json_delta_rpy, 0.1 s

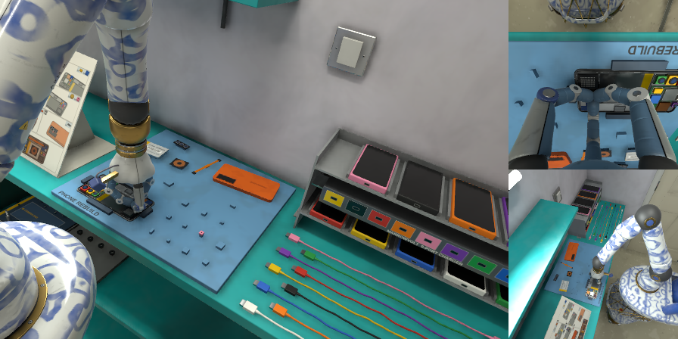R 392 49 822, 0 0 -100, 50 87 0, 0, tips 0 -8 133, 7 4 133, -7 4 133. Base. Camera -34 -390 1375, 76 30 -57, 47 -87 17

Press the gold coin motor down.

{"arm": {"position": {"x": -0.1, "y": 0.5, "z": -1.8}}}
